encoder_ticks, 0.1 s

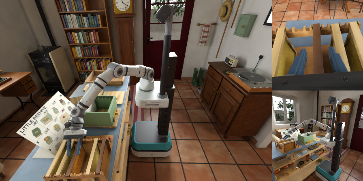R joints -51 61 62 73 36 81, 490 723 984, -6 82 -58, 100 8 0, 42. Torso joints 545. Base. Camera 105 1107 1647, 5 -83 -55, -100 -3 -4
1472,2737,2752,2882,2460,2975,42,545,0,0,2048

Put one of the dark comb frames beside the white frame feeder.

1472,2752,2752,2903,2456,2949,42,545,0,0,2048
